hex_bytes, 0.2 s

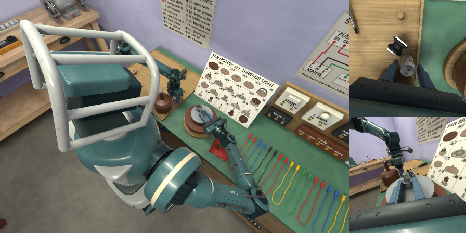R 136 796 498, -52 7 85, 86 0 52, 25. L -23 876 668, 0 100 0, 58 0 -81, 50. Base. Camera 928, -3 85 52, 100 3 0

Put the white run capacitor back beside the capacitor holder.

800800800800800800DD7801800806800800800CC5800800800
